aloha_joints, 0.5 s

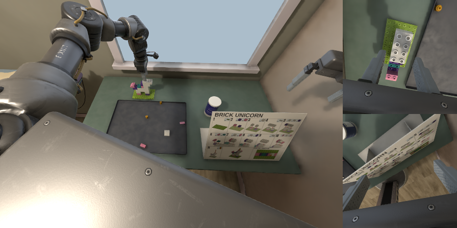R joints 130 30 -127 96 -72 32 150, 543 -287 427, 0 0 -100, 0 -100 0, 110. L joints 94 33 -124 57 -64 20 -132, 628 427 179, 0 0 -100, -94 -34 0, 47. Torso joints 805. Head 23 58. Camera 114 27 735, 48 20 -85, 39 -92 0
[1.641, 0.578, -2.163, 1.001, -1.121, 0.341, -2.311, 0.43, 2.272, 0.522, -2.213, 1.684, -1.256, 0.563, 2.626, 1.00, 0.805, 0.400, 1.019]

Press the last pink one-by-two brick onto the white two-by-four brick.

[1.614, 0.751, -2.030, 1.438, -1.149, 0.087, -1.867, 0.43, 2.273, 0.522, -2.212, 1.685, -1.257, 0.563, 2.627, 1.00, 0.805, 0.399, 1.019]
